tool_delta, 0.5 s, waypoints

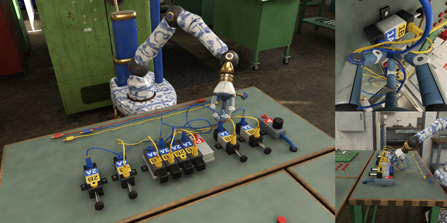R 189 610 911, -20 71 -68, -24 -70 -67, 11, tips 0 -18 147, 10 6 145, -9 6 146. Base. Camera 701, -2 53 85, 100 3 0

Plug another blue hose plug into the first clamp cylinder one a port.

R500500502501500500489i490494495m510493494 B500500500
